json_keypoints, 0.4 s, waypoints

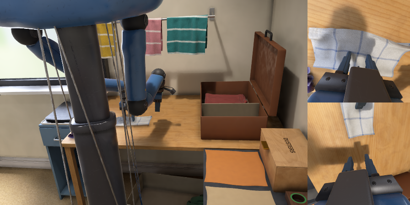R 357 -328 882, 26 4 -96, 94 -25 24, 37. L 466 -154 779, -1 0 -100, -30 -95 0, 46. Base. Camera -1080 -116 1516, 92 -12 -38, -16 -98 -8
{"right": {"points": [326.0, -333.1, 997.9, 330.5, -321.0, 875.2, 383.7, -335.5, 888.9]}, "left": {"points": [466.5, -154.4, 899.5, 456.0, -185.8, 779.5, 475.7, -122.9, 779.4]}, "base": [0.0, 0.0, 0.000]}

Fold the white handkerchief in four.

{"right": {"points": [325.9, -333.0, 997.9, 330.5, -320.9, 875.3, 383.6, -335.4, 889.0]}, "left": {"points": [466.4, -154.1, 893.7, 455.9, -185.5, 773.8, 475.6, -122.6, 773.7]}, "base": [0.0, 0.1, 0.000]}
